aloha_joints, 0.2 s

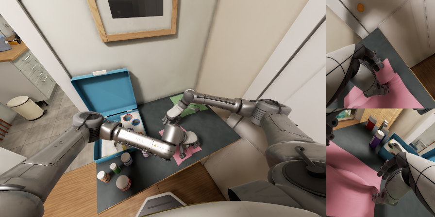R joints 47 55 -57 108 100 -63 -56, 540 -163 65, 0 4 -100, -26 97 4, 47, tips 13 19 134, 25 83 135, 6 83 135, -11 83 131. L joints 66 13 -95 114 30 -54 52, 371 -217 57, 0 -1 -100, -21 98 -1, 47, tips 13 -19 134, 25 -82 135, 7 -82 135, -12 -83 131. Torso joints 813. Base. Head -12 46. Camera 135 -18 662, 68 -14 -72, -20 -98 0
[1.160, 0.232, -1.665, 1.984, 0.519, -0.942, 0.905, 0.46, 0.013, -0.019, 0.134, 0.025, -0.082, 0.135, 0.007, -0.082, 0.135, -0.012, -0.083, 0.131, 0.819, 0.957, -0.987, 1.881, 1.738, -1.094, -0.972, 0.46, 0.013, 0.019, 0.134, 0.025, 0.083, 0.135, 0.006, 0.083, 0.135, -0.011, 0.083, 0.131, 0.813, 0.000, 0.000, 0.000, -0.202, 0.799]

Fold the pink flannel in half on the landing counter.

[1.170, 0.200, -1.658, 1.946, 0.536, -0.935, 0.899, 0.45, 0.014, -0.019, 0.134, 0.025, -0.082, 0.135, 0.007, -0.082, 0.135, -0.012, -0.083, 0.131, 0.818, 0.960, -0.977, 1.848, 1.777, -1.125, -1.034, 0.46, 0.014, 0.019, 0.134, 0.025, 0.083, 0.135, 0.006, 0.083, 0.135, -0.011, 0.083, 0.131, 0.813, 0.000, 0.000, 0.000, -0.203, 0.799]
